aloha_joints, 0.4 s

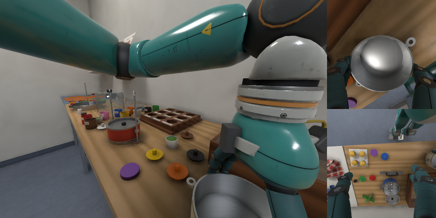R joints 99 99 -59 129 122 -101 -33, 289 -300 282, -1 0 -100, 0 100 0, 126, tips 0 -75 146, 12 74 147, -12 74 147. L joints 79 44 -69 123 -99 92 -42, 330 72 49, 0 1 -100, -72 -70 0, 126, tips 0 74 145, 12 -72 146, -12 -73 146. Torso joints 483. Base. Head 46 14. Camera 173 67 228, 68 70 -25, 72 -70 0
[1.372, 0.770, -1.208, 2.142, -1.732, 1.614, -0.739, 1.00, 0.000, 0.074, 0.145, 0.012, -0.072, 0.146, -0.012, -0.073, 0.146, 1.732, 1.726, -1.023, 2.243, 2.134, -1.767, -0.569, 1.00, 0.000, -0.075, 0.146, 0.012, 0.074, 0.147, -0.012, 0.074, 0.147, 0.483, 0.000, 0.000, 0.000, 0.800, 0.249]

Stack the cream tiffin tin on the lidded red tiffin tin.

[1.381, 0.773, -1.199, 2.145, -1.719, 1.621, -0.736, 0.86, 0.000, 0.044, 0.151, 0.012, -0.048, 0.151, -0.012, -0.050, 0.152, 1.732, 1.726, -1.023, 2.243, 2.134, -1.767, -0.569, 1.00, 0.000, -0.075, 0.146, 0.012, 0.074, 0.147, -0.012, 0.074, 0.147, 0.483, 0.000, 0.000, 0.000, 0.798, 0.249]
